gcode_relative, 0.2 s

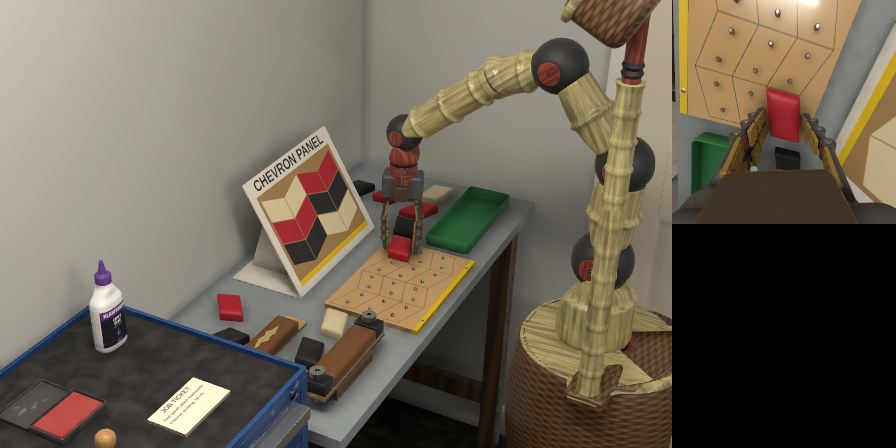R 516 -23 39, 0 0 -100, 93 38 0, 56. Camera -486 1854 1268, 47 -74 -49, -85 -53 0

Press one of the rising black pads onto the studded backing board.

G91 G1 X2.6 Y-5.4 Z10.6 A0.1 B-1.1 C-3.5 S85.3
